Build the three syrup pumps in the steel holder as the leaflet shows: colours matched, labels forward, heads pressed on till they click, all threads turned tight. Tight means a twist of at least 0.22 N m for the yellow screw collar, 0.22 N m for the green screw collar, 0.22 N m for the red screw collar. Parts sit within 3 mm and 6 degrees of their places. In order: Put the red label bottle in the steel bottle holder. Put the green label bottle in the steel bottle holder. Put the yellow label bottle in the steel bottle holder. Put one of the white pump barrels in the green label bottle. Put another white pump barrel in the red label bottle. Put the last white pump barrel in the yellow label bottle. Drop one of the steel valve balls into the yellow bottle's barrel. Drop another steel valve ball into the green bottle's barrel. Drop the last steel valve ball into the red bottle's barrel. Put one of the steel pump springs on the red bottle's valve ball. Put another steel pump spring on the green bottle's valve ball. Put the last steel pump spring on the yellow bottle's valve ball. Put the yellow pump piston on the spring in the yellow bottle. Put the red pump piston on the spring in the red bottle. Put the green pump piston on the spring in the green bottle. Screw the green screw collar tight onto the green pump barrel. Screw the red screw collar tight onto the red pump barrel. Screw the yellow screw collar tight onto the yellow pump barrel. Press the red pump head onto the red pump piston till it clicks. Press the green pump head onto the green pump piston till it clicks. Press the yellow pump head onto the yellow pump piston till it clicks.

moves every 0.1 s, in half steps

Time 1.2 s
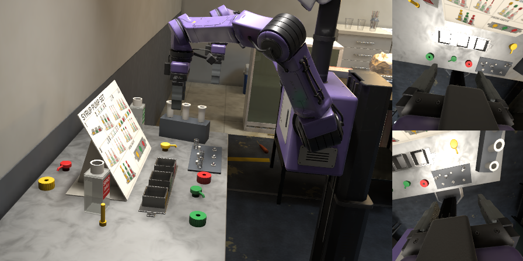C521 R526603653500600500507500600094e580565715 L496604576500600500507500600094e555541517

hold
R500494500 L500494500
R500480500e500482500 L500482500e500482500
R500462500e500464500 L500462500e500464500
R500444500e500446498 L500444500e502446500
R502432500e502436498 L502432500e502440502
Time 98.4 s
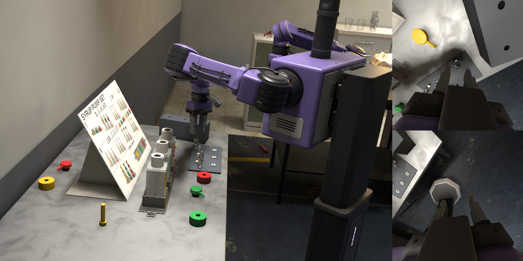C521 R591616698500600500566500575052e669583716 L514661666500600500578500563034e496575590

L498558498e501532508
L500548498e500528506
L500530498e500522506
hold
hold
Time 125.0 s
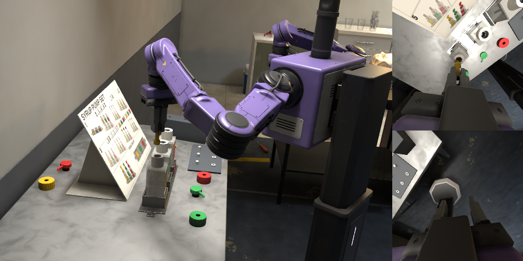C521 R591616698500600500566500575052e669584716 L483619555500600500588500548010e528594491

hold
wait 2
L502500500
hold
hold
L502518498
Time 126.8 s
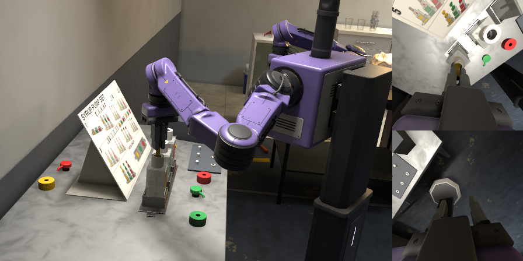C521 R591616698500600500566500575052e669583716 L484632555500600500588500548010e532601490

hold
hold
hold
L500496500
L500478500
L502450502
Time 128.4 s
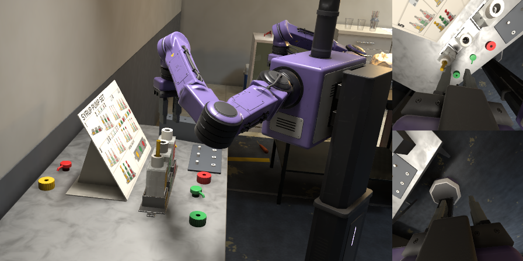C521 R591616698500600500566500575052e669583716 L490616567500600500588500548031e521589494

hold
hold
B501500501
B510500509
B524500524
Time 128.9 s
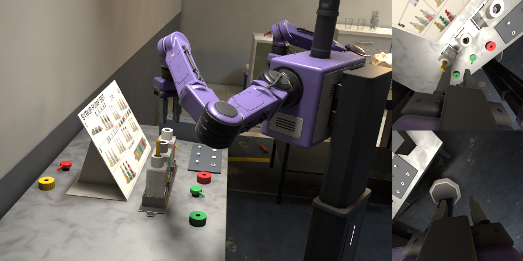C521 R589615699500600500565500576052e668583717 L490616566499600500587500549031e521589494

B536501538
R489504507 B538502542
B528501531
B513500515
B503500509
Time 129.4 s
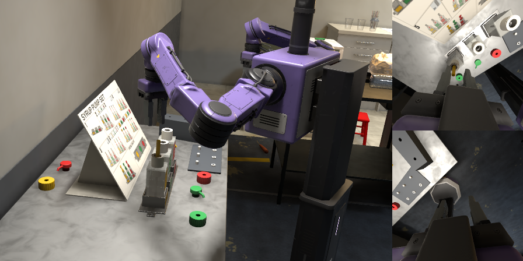C521 R565616705501600500557500582052e643583731 L480617563501600500582500558031e520589494

B501500516
B503500529
B505500542
L490504501 B507501553
R496500498 B508501562
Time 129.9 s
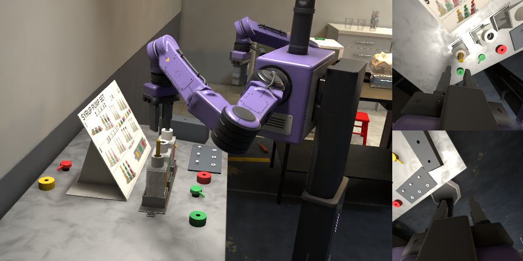C521 R551616700500600500546500589052e627583736 L485616549500600500573500568031e531589487

B509501569
R502498498 B509501575
L500500498 B510501581
B511501584
B511501585
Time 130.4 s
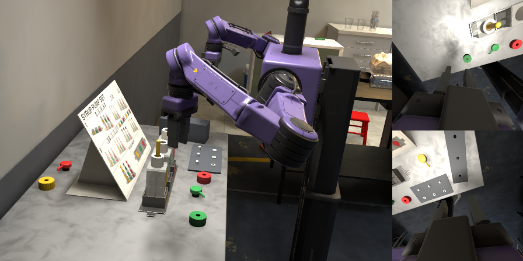C521 R522616685500600500520500598052e586583740 L500616521500600500552500585031e560589475

B511501585
B510501583
R502500500 B510501579
L500500502 B509501573
B509501566
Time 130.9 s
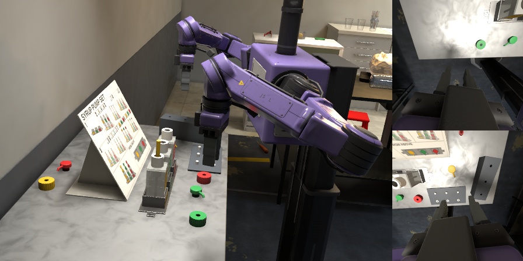C521 R497616662500600500492500600052e542583733 L521616499500600500527500596031e592589470

B507501558
B506501548
R502500502 B505501537
L500498502 B504501526
B502501514
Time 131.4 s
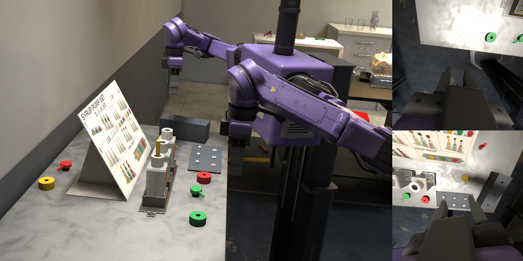C521 R487616648500600500478500598052e520583723 L534616490500600500513500599031e610589472

R500500504 L496500502
hold
hold
hold
hold
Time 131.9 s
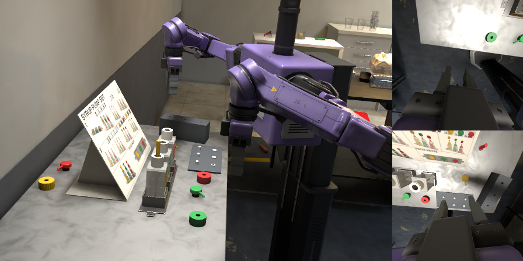C521 R487616649500600500478500598052e519583723 L534616490500600500513500599031e611589472

R491514513500496500480 L493514515500500500534 B500500500
R480528530500490500500 L487532533
R461552557500476500500 L473560564
R440570581500462500500 L461582589
R422586599500452500500 L453602608
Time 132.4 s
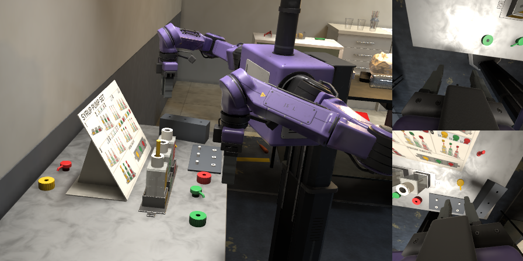C521 R481623657500600500466500594032e525583726 L530625500501600499512501599065e607588471

R408592604500446500500 L449612617
R396596597500444502500 L449618619
R386598584500442502500 L449620619
R380602560500444502500 L453624614
R381602536500446502500 L456624606
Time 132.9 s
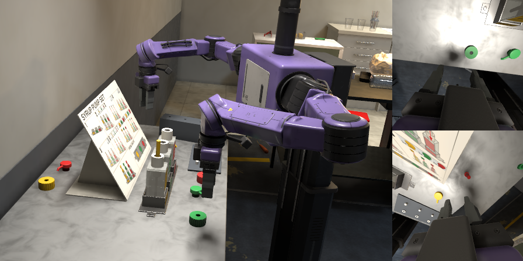C521 R461642673501600500434501575032e527585726 L520648522501600499512501599065e584582467

R401588516500454502500 L466608581
R424566504500466504500 L478584554
R456540500500478504500e473514484 L490554529e458516507
R476520498e485518489 L497530514
L498514506502500502500
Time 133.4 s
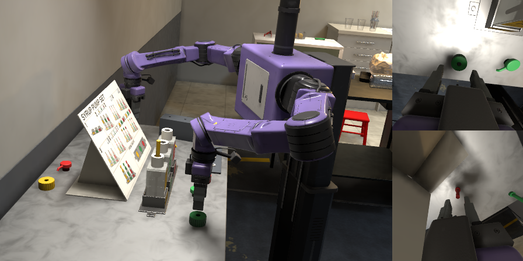C521 R449653675500600500421500561032e518590722 L516662531500600499513500599065e567583469

hold
hold
hold
hold
hold
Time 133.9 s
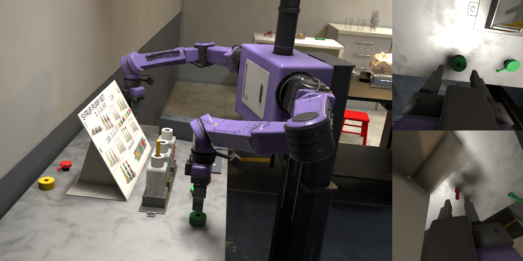C521 R448653675500600500420500561032e517591721 L516662531500600500513500599065e567583469

R502518502
R504536506
R505560508
R504570506
R502568504
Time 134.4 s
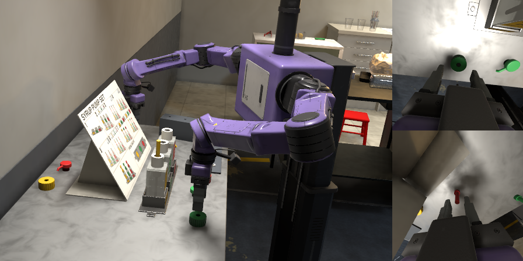C521 R449662676500600500420500561032e518593721 L516662531500600500513500599065e567583469

R502556502
R500534500
hold
R500506500
hold
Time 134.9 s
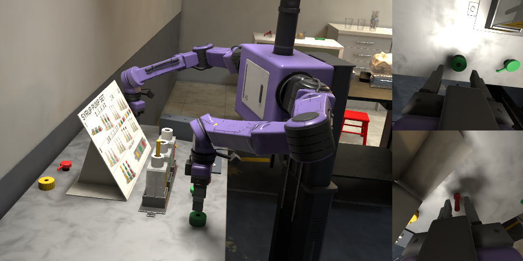C521 R449668676500600500420500561032e517594721 L516662531500600500513500599065e567583469

hold
hold
R500500500500500500468
hold
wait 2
R502496500
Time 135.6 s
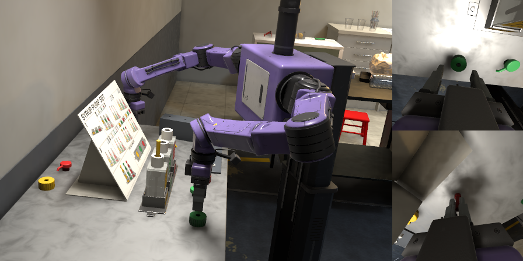C521 R449668676500600500420500561011e517594721 L516662531500600500513500599065e567583469

R506478502
R516452505
R546420500
R575394490
R597382460
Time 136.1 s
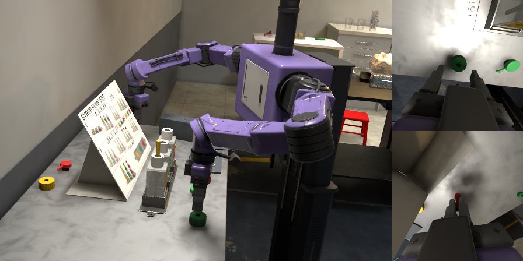C521 R454658676499600500420499561011e522590724 L516662531500600500513500599065e567583469

R604382427
R597394392
R586404369
R574414351e424518460
R565420342e397520440
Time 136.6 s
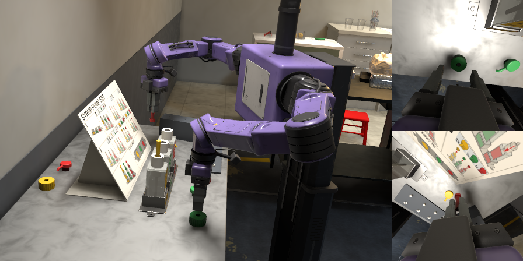C521 R472637657499600500421499561011e522586724 L516662531500600500513500599065e567583469

R559426337e379522418
R555428333
R552432331
R551440337
R547456364e410470387
